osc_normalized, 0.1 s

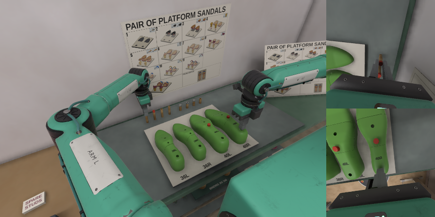R 402 -212 103, 1 0 -100, 0 -100 0, 0. L 723 110 80, 0 0 -100, 100 -7 0, 12. Base. Camera 84 257 614, 73 -28 -62, -42 -90 -8

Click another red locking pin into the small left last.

[0.002, -0.001, 0.042, 0.000, 0.000, 0.000, 1.00, 0.002, -0.001, 0.048, 0.000, 0.000, 0.000, 1.00, 0.000, 0.000, 0.000]
